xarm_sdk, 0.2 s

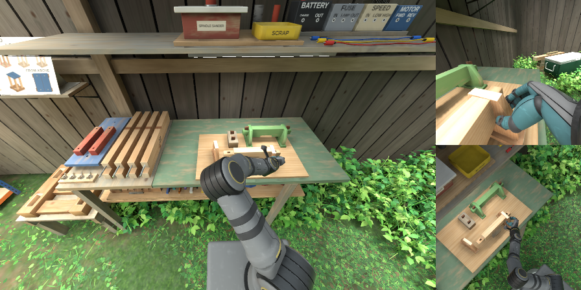R 546 -155 95, 75 2 -66, -2 -100 -5, 18, tips 13 23 104, 19 53 106, 4 54 106. Base. Camera 22 157 698, 73 -2 -69, -3 -100 0
arm.set_servo_cartesian([546.3, -154.9, 94.7, -175.9, -48.7, -4.1])
arm.set_gripper_position(190)
arm.move_thumb(12.9, 23.1, 104.4)
arm.move_index(19.3, 53.4, 106.0)
arm.move_middle(3.8, 54.1, 105.5)
base.move(0.0, 0.0, 0.0)

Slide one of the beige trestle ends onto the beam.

arm.set_servo_cartesian([546.4, -154.9, 94.6, -175.8, -48.7, -4.1])
arm.set_gripper_position(250)
arm.move_thumb(12.9, 19.1, 103.4)
arm.move_index(19.3, 56.4, 105.0)
arm.move_middle(3.8, 58.1, 104.5)
